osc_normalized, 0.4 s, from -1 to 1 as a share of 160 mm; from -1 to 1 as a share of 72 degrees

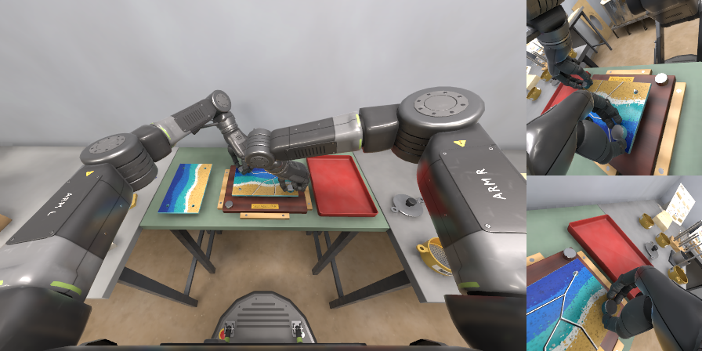R 448 -91 66, -1 0 -100, 26 -97 0, 23, tips 15 28 124, 24 66 125, 6 65 125, -10 40 66, -21 39 59. L 534 78 67, 0 0 -100, 67 74 0, 23, tips 15 -27 124, 24 -66 125, 6 -65 125, -10 -40 66, -21 -39 60. Base. Head 0 46. Camera 93 0 525, 66 0 -75, 0 -100 0

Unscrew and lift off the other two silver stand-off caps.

[0.001, -0.004, -0.001, 0.000, -0.005, 0.113, 0.88, 0.001, 0.003, -0.001, 0.000, -0.032, 0.000, 0.000, -0.015, 0.001, 0.000, 0.000, 0.000, 0.000, 0.000, 0.000, 0.003, 0.001, -0.002, 0.000, 0.001, 0.112, 0.88, 0.001, -0.009, 0.001, 0.000, 0.029, 0.000, 0.001, 0.005, -0.001, 0.000, 0.000, 0.000, 0.000, 0.000, 0.000, 0.000, 0.000, 0.000, 0.000, 0.000]
